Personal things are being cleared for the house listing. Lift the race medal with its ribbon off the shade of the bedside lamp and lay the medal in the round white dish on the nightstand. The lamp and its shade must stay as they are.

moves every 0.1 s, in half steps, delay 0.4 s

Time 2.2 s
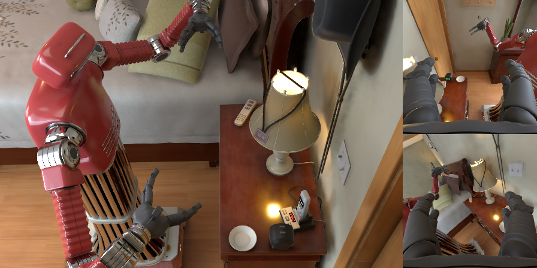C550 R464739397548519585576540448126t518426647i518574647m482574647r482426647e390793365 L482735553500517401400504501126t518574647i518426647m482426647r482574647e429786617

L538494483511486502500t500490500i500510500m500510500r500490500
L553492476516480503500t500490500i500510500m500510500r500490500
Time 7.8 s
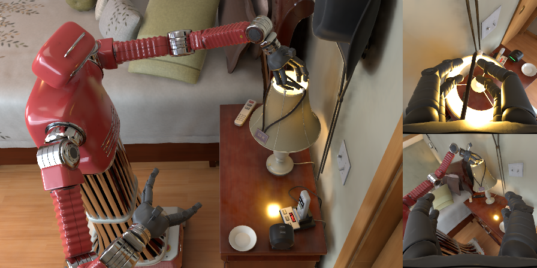C550 R464738397548519585576540448126t518426647i518574647m482574647r482426647e390793365 L566753514557574465431519430024t518520647i518480647m482480647r482520647e462740564

Lt500495500i500505500m500505500r500495500
Lt500495500i500505500m500505500r500495500
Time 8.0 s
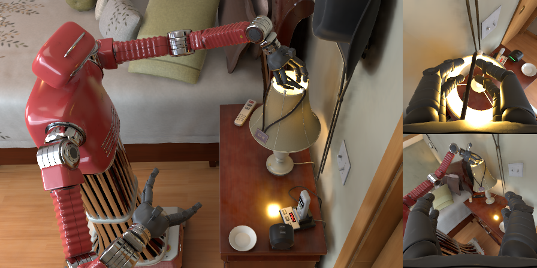C550 R464738397548519585576540448126t518426647i518574647m482574647r482426647e390793365 L566753514557574465431519430017t518516647i518483647m482483647r482516647e462740564

Lt500495500i500505500m500505500r500495500
Lt500495500i500505500m500505500r500495500
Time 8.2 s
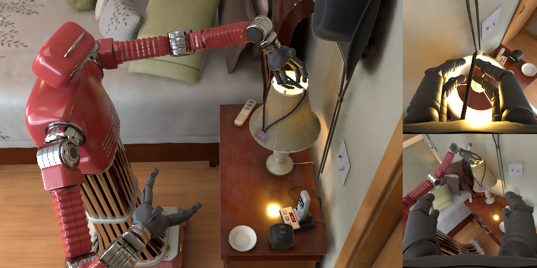C550 R464738397548519585576540448126t518426647i518574647m482574647r482426647e390793365 L566753514557574465431519430011t518513647i518486647m482486647r482513647e462740564

Lt500495500i500505500m500505500r500495500
Lt500494500i500506500m500506500r500494500
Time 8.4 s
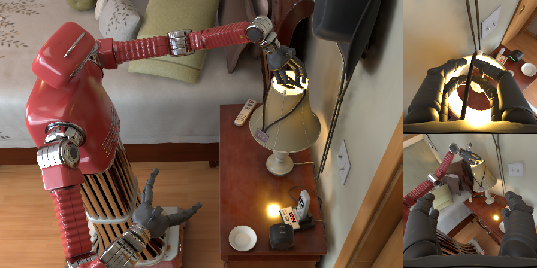C550 R464738397548519585576540448126t518426647i518574647m482574647r482426647e390793365 L566753514557574465431519430005t518510647i518489647m482489647r482510647e462740564

Lt500494499i500506499m500506499r500494499
Li500508499m500507499r500494499
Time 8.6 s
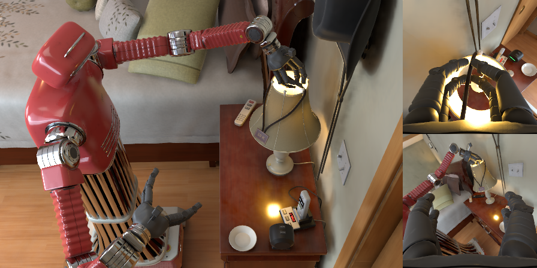C550 R464738397548519585576540448126t518426647i518574647m482574647r482426647e390793365 L566753514557574465431519430000t518507647i518492647m482492647r482508647e462740564

Lt500487493i500518491m500518491r500483491
Lt500477487i500532481m500531481r500469481
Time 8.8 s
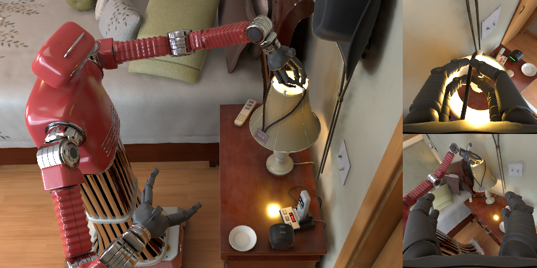C550 R464738397548519585576540448126t518426647i518574647m482574647r482426647e390793365 L566753514557574465431519430000t518505648i518492648m482493648r482506648e462740564

Lt500470481i500540470m500539471r500460471
Lr500461471
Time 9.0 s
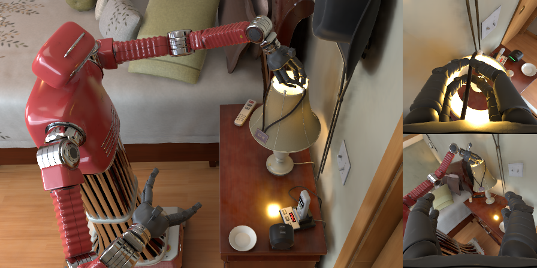C550 R464738397548519585576540448126t518426647i518574647m482574647r482426647e390793365 L566753514557574465431519430000t518505648i518493649m482493648r482506648e462740564

hold
L498494501
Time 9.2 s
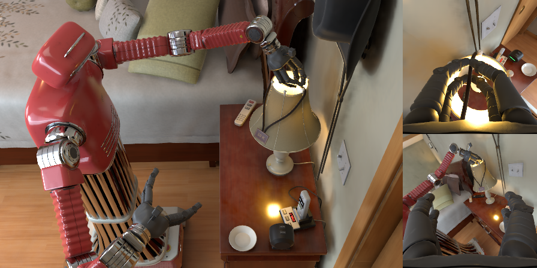C550 R464738397548519585576540448126t518426647i518574647m482574647r482426647e390793365 L566753514557574465431519430000t518504647i518494648m482495648r482505648e462740564

L498488501
L498476501499500498500
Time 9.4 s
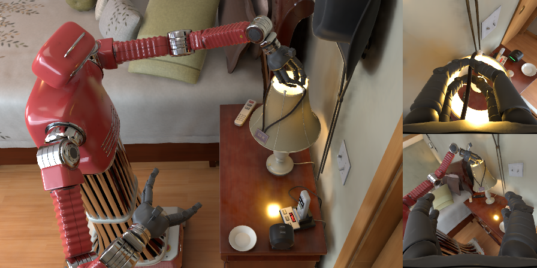C550 R464738397548519585576540448126t518426647i518574647m482574647r482426647e390793365 L566753514557574465431519430000t518503647i518494648m482495647r482504647e462740564

L498464501499500496500
L496450499498500494500
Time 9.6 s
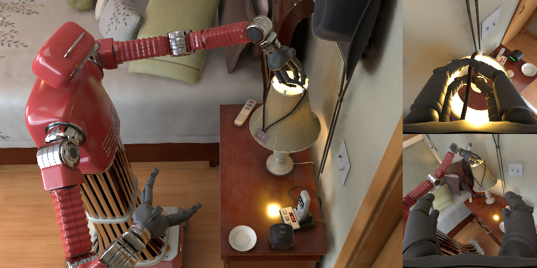C550 R464738397548519585576540448126t518426647i518574647m482574647r482426647e390793365 L566753514557574465431519430000t518503647i518494648m482495647r482504647e462740564

L494440500498502494500
L492432501497502492500
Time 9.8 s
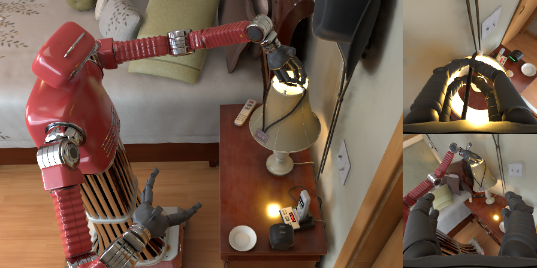C550 R464738397548519585576540448126t518426647i518574647m482574647r482426647e390793365 L566751515557574464431519430000t518503647i518494648m482495647r482504647e462739564

L491428499497502491500
L489426499496502489500
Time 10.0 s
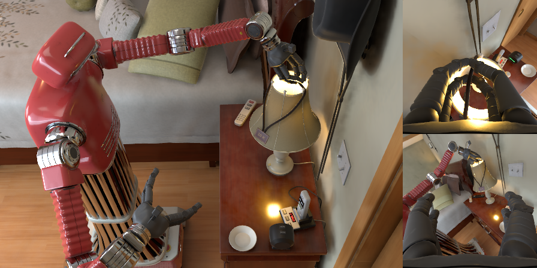C550 R464738397548519585576540448126t518426647i518574647m482574647r482426647e390793365 L566747514558573464432520430000t518503647i518494648m482495647r482504647e462737563

L487422498496502489500
L484424497496502489500
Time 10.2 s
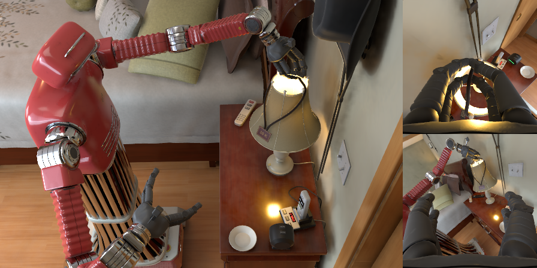C550 R464738397548519585576540448126t518426647i518574647m482574647r482426647e390793365 L566740515560571463431521430000t518503647i518494648m482495647r482504647e462734564

L481424494496504489500
L475432489497504491500
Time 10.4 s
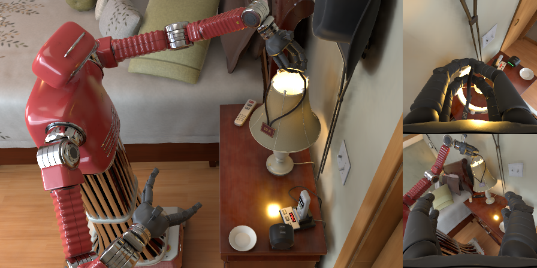C550 R464738397548519585576540448126t518426647i518574647m482574647r482426647e390793365 L565732514562568461432523431000t518503647i518494648m482495647r482504647e461731564

L471440484497502492500e495492504
L466454480498500494500
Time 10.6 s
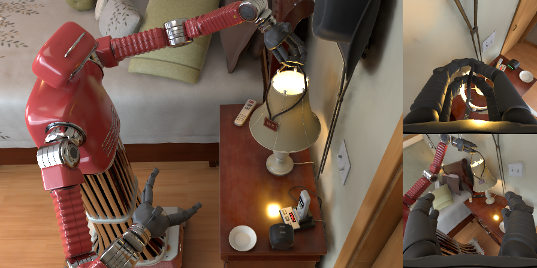C550 R464738397548519585576540448126t518426647i518574647m482574647r482426647e390793365 L564724514565565460432525431000t518503647i518494648m482495647r482504647e460728565

L462472475
L457482472
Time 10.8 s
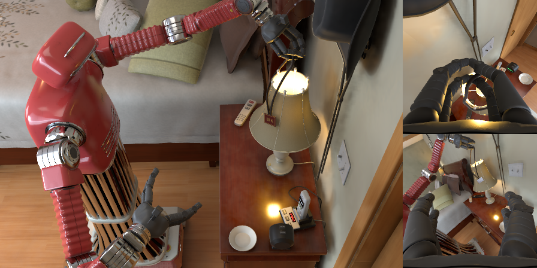C550 R464738397548519585576540448126t518426647i518574647m482574647r482426647e390793365 L561717513566562458432527432000t518503647i518494648m482495647r482504647e460725566

L454492469501500502500
L454496469
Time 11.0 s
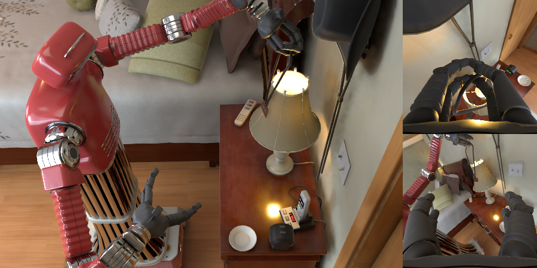C550 R464738397548519585576540448126t518426647i518574647m482574647r482426647e390793365 L558712511568560458433527431000t518503647i518494648m482495647r482504647e460725566

L459498474501500504500
L468496479
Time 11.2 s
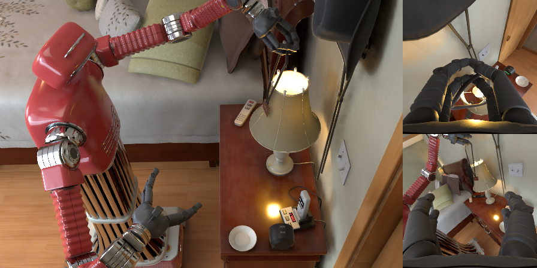C550 R464738397548519585576540448126t518426647i518574647m482574647r482426647e390793365 L554710508568560458433528431000t518503647i518494648m482495647r482504647e460726568

L478496486
L487496492
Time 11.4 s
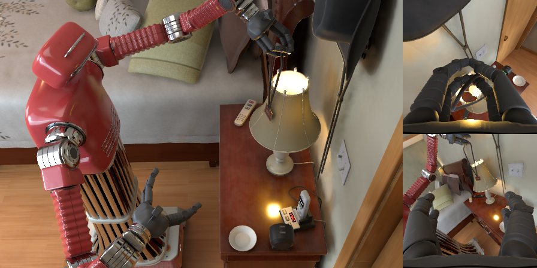C550 R464738397548519585576540448126t518426647i518574647m482574647r482426647e390793365 L549710504568560458433528431000t518503647i518494648m482495647r482504647e460727569

hold
hold
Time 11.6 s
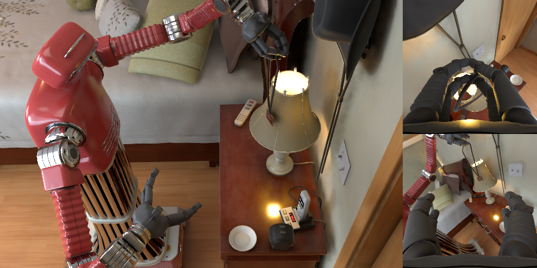C550 R464738397548519585576540448126t518426647i518574647m482574647r482426647e390793365 L545710502567561458433527431000t518503647i518494648m482495647r482504647e460727569

hold
hold
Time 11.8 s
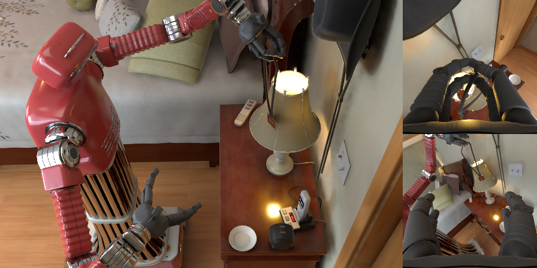C550 R464738397548519585576540448126t518426647i518574647m482574647r482426647e390793365 L544710501567561458433527431000t518503647i518494648m482495647r482504647e460727569

hold
hold
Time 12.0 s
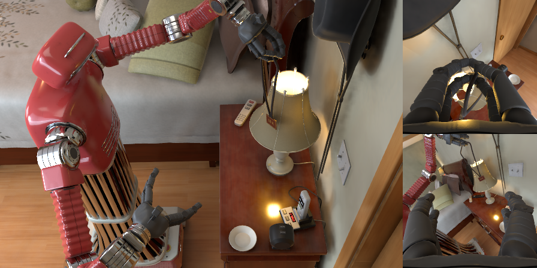C550 R464738397548519585576540448126t518426647i518574647m482574647r482426647e390793365 L544710501567561458433527431000t518503647i518494648m482495647r482504647e460727569

hold
hold
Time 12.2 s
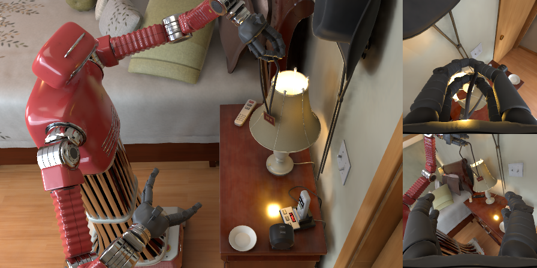C550 R464738397548519585576540448126t518426647i518574647m482574647r482426647e390793365 L544710501567561458432527431000t518503647i518494648m482495647r482504647e460727569

hold
hold
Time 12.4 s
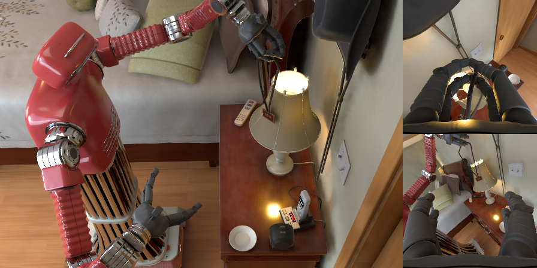C550 R464738397548519585576540448126t518426647i518574647m482574647r482426647e390793365 L544710501567561458432527431000t518503647i518494648m482495647r482504647e460727569

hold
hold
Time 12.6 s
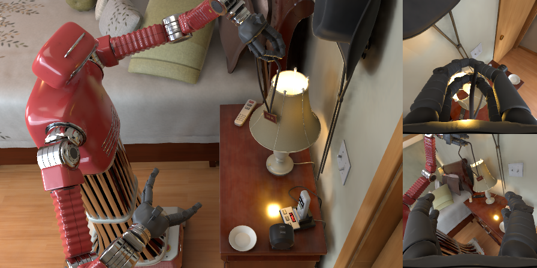C550 R464738397548519585576540448126t518426647i518574647m482574647r482426647e390793365 L544710501567561458432527431000t518503647i518494648m482495647r482504647e460727569

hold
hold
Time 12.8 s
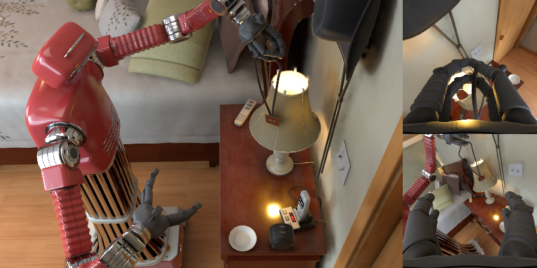C550 R464738397548519585576540448126t518426647i518574647m482574647r482426647e390793365 L544710501567561458432527431000t518503647i518494648m482495647r482504647e460727569

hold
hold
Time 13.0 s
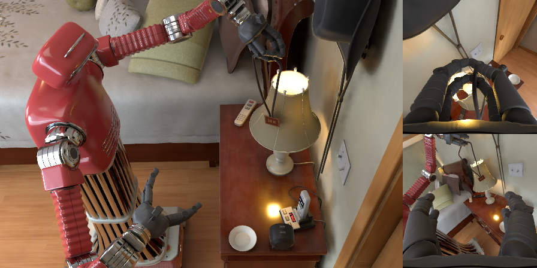C550 R464738397548519585576540448126t518426647i518574647m482574647r482426647e390793365 L544710501567561458432527431000t518503647i518494648m482495647r482504647e460727569

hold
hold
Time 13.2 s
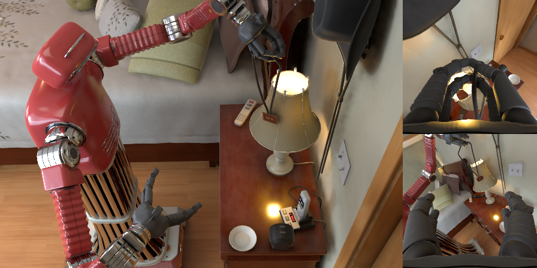C550 R464738397548519585576540448126t518426647i518574647m482574647r482426647e390793365 L544710501567561458432527431000t518503647i518494648m482495647r482504647e460727569

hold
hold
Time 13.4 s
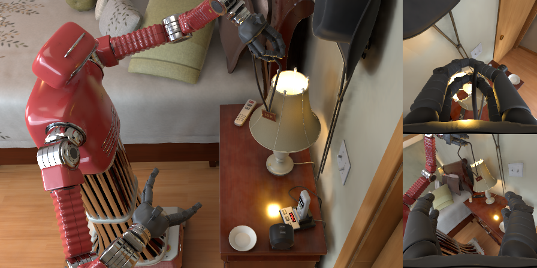C550 R464738397548519585576540448126t518426647i518574647m482574647r482426647e390793365 L544710501567561458432527431000t518503647i518494648m482495647r482504647e460727569

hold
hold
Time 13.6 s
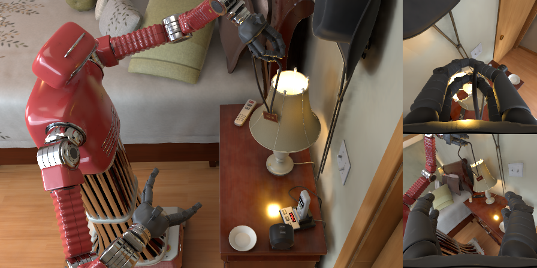C550 R464738397548519585576540448126t518426647i518574647m482574647r482426647e390793365 L544710501567561458432527431000t518503647i518494648m482495647r482504647e460727569

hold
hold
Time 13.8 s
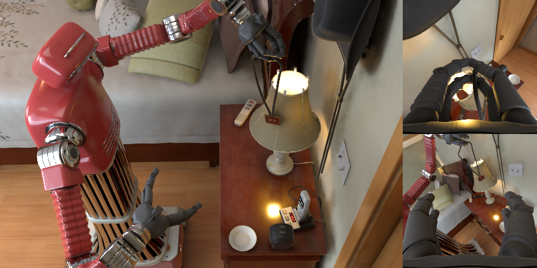C550 R464738397548519585576540448126t518426647i518574647m482574647r482426647e390793365 L544710501567561458432527431000t518503647i518494648m482495647r482504647e460727569

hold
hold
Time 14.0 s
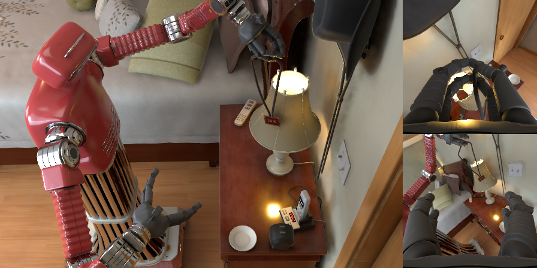C550 R464738397548519585576540448126t518426647i518574647m482574647r482426647e390793365 L544710501567561458432527431000t518503647i518494648m482495647r482504647e460727569

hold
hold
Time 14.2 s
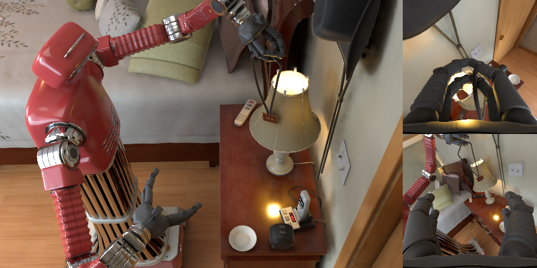C550 R464738397548519585576540448126t518426647i518574647m482574647r482426647e390793365 L544710501567561458432527431000t518503647i518494648m482495647r482504647e460727569

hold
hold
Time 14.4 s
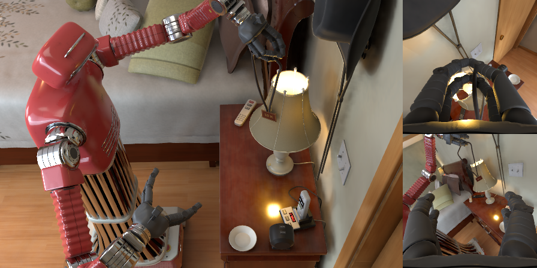C550 R464738397548519585576540448126t518426647i518574647m482574647r482426647e390793365 L544710501567561458432527431000t518503647i518494648m482495647r482504647e460727569

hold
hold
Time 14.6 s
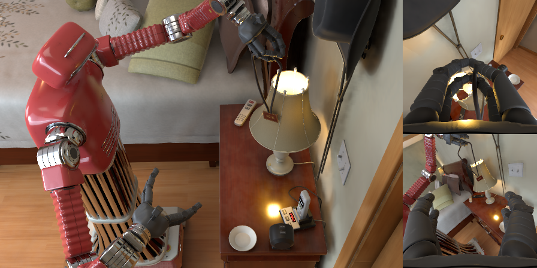C550 R464738397548519585576540448126t518426647i518574647m482574647r482426647e390793365 L544710501567561458432527431000t518503647i518494648m482495647r482504647e460727569

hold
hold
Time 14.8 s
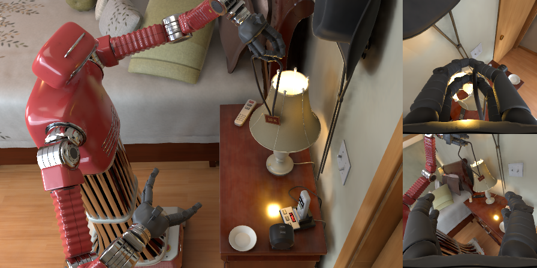C550 R464738397548519585576540448126t518426647i518574647m482574647r482426647e390793365 L544710501567561458432527431000t518503647i518494648m482495647r482504647e460727569

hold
L497498499
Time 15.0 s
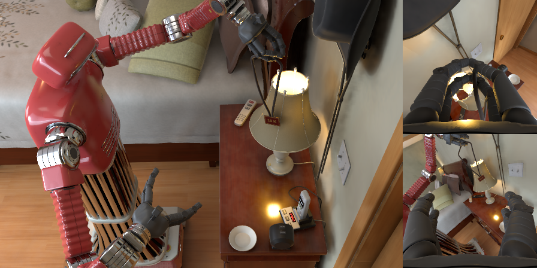C550 R464738397548519585576540448126t518426647i518574647m482574647r482426647e390793365 L544710501567561458432527431000t518503647i518494648m482495647r482504647e460727569

L497498497498500501500
L493498492497498503500
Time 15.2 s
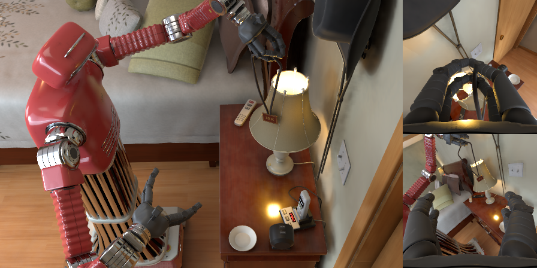C550 R464738397548519585576540448126t518426647i518574647m482574647r482426647e390793365 L544710501567561458432527431000t518503647i518494648m482495647r482504647e460727569

L489500485497496503500
L485502480495496504500
